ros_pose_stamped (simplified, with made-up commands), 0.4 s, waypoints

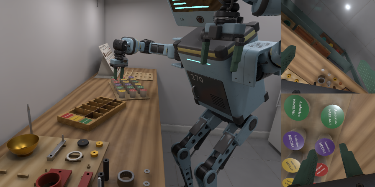R 430 -438 108, 2 -4 -100, 96 27 1, 40. L 385 311 327, 0 0 -100, 0 100 0, 110. Base. Camera 888 750 421, -44 -84 -31, -89 45 5
right_pose: {position: {x: 0.4301, y: -0.4384, z: 0.1084}, orientation: {x: 0.605, y: 0.796, z: -0.011, w: 0.022}}
right_gripper: {position: 0.0398}
left_pose: {position: {x: 0.3851, y: 0.3106, z: 0.3272}, orientation: {x: 0.000, y: 1.000, z: 0.000, w: 0.000}}
left_gripper: {position: 0.1100}
base: {forward: 0.0000, left: 0.0000, turn_left: 0.000}

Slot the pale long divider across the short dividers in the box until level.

right_pose: {position: {x: 0.3430, y: -0.5658, z: 0.1135}, orientation: {x: 0.690, y: 0.724, z: -0.012, w: 0.013}}
left_pose: {position: {x: 0.3851, y: 0.3106, z: 0.3273}, orientation: {x: 0.000, y: 1.000, z: 0.000, w: 0.000}}
base: {forward: 0.0001, left: 0.0001, turn_left: 0.000}
